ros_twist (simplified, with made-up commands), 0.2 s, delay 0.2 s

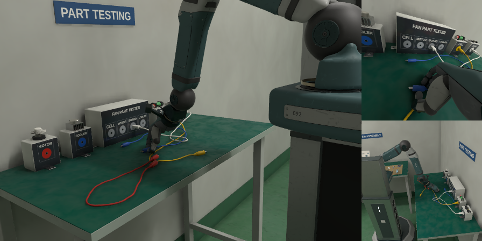R 91 -559 796, 39 -15 -91, -52 -85 -8, 12, tips 18 27 106, 18 65 106, 6 44 75. Base. Camera 734 239 1148, -69 -69 -24, -70 71 -3

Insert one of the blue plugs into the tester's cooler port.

twist: {linear: {x: 0.000, y: 0.000, z: 0.000}, angular: {x: 0.00, y: 0.00, z: 0.00}}
gripper: {position: 0.004}
thumb: {thumb_x: 0.000, thumb_y: 0.005, thumb_z: 0.001}
index: {index_x: 0.001, index_y: -0.015, index_z: -0.002}
middle: {middle_x: 0.000, middle_y: 0.000, middle_z: 0.000}
cmd_vel: {linear: {x: 0.000, y: 0.000}, angular: {z: 0.00}}
